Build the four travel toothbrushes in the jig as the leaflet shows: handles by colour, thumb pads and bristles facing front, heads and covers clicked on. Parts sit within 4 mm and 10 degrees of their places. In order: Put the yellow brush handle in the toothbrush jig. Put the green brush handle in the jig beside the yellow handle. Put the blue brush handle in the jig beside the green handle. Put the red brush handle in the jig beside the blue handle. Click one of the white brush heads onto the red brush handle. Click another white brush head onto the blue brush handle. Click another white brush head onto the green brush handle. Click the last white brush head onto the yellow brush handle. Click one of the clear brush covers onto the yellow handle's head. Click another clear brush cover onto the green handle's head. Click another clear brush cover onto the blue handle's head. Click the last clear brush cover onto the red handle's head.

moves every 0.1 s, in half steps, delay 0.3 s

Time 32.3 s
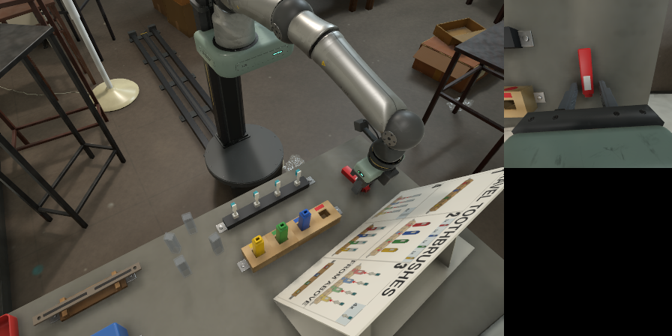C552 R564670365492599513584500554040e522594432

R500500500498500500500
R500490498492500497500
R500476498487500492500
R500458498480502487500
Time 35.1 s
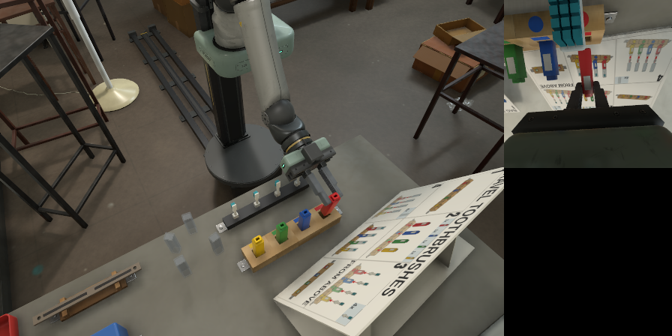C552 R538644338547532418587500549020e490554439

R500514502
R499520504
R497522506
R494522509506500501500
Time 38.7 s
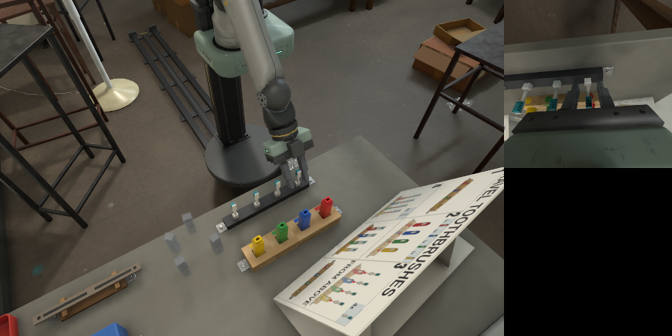C552 R523665365524586456587500549033e480547444

hold
R500500500500500500467
hold
hold
hold
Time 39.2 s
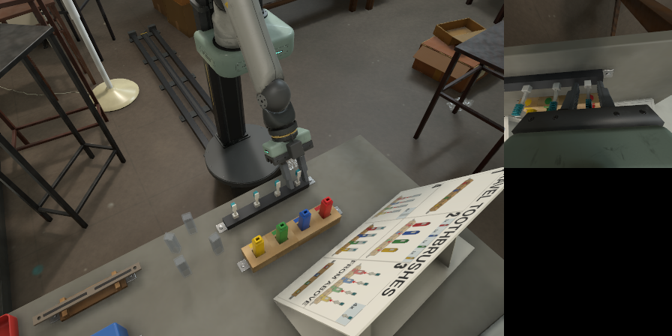C552 R523665365524586456587500549033e480547444

R500492500
R500480500
R503464496
R508448487
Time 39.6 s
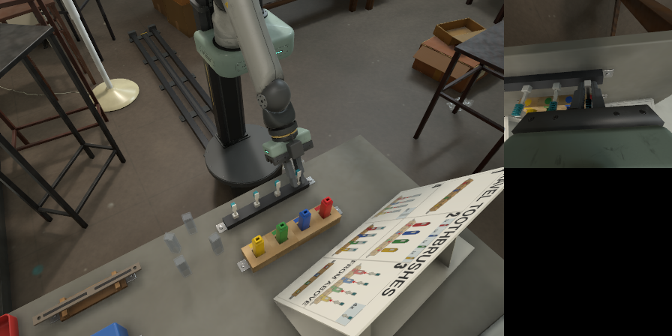C552 R523665365524586456587500549012e480547444

R517442468
R529446446
R540450429
R543452422
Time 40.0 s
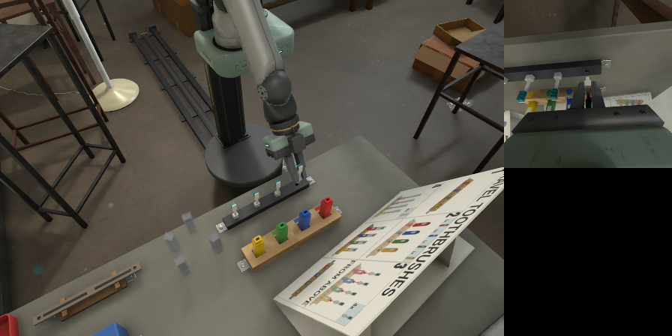C552 R524656363524586456587501549012e477544447

R540458427
R531468444
R520480467
R508492487
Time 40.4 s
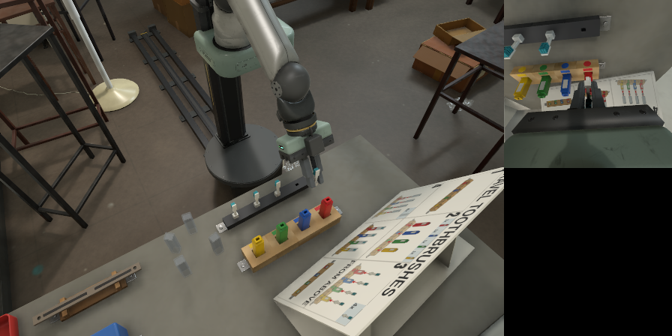C552 R533645347524587457587500549012e479551441

hold
hold
hold
R500506500
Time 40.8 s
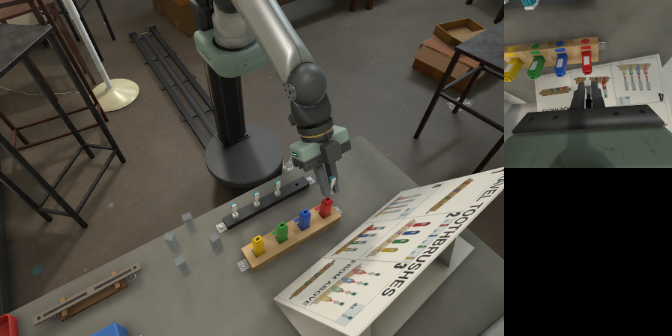C552 R536641341524587456587500549012e481553439

R500512500
R500518500
R500520500
R500522500e495514491
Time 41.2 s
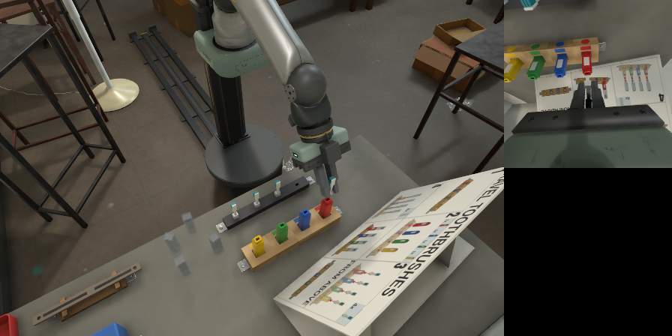C552 R536643341524586456587500549012e481554439

R500522500e495514491
R498524500e499510492
R500526502e503510492
R500520500e503510494
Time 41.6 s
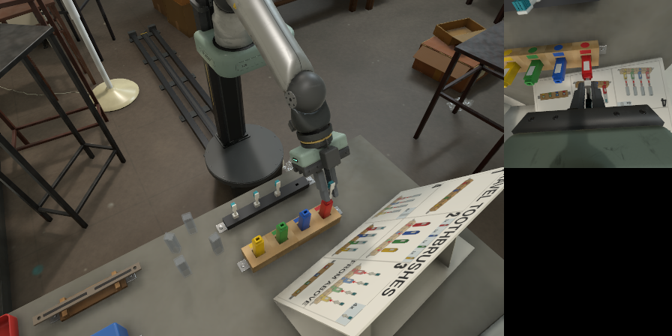C552 R536646341525586455587500549012e481556437

Re501510494
R500514500
R500510502
R500502500
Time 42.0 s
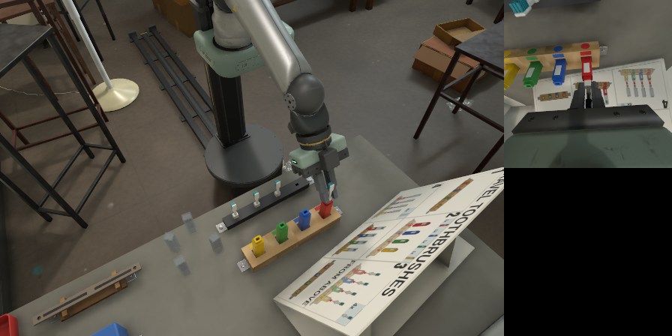C552 R536647341525586455587501549012e481556437

R500494500
R500492500
hold
hold
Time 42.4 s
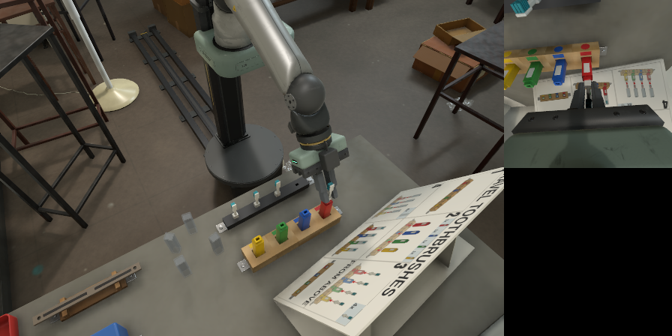C552 R536647341524586456587500549012e481556437

hold
R500504500
R500506500500500500522
R500506500
hold
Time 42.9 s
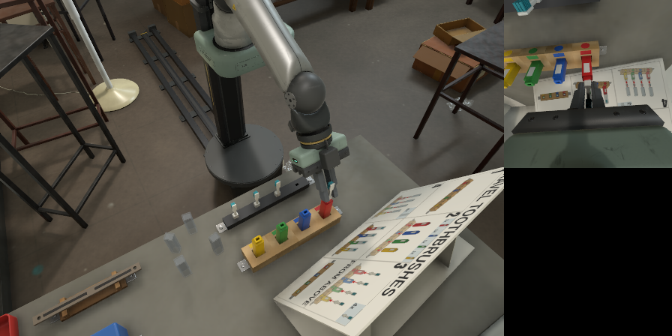C552 R536646341524586456587500549012e481556437

hold
R500498502
R494496513
R484494524
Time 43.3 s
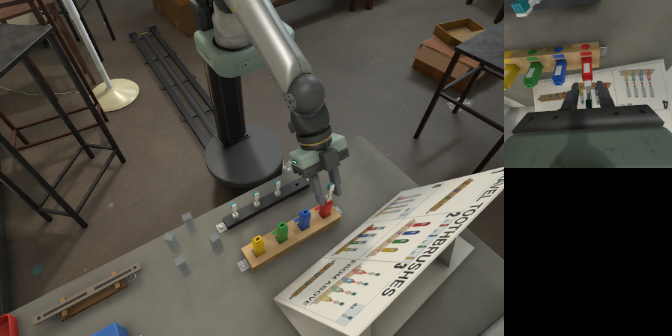C552 R536647341524586456587500549034e481556437

R466494537
R446496544
R428502543
R417512537
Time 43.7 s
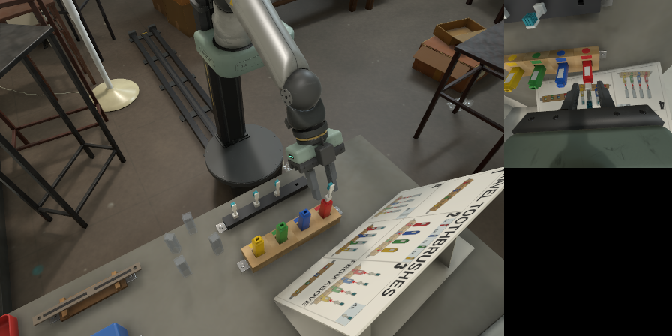C552 R532646346524586456587500549034e478551441

R424522530
R439530525
R463540516
R478548509
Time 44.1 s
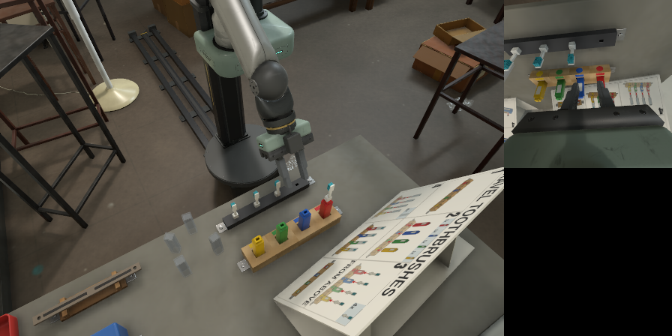C552 R516648355524586456587500549034e467546446

R491552505
R495554505
R499544504
R500530502
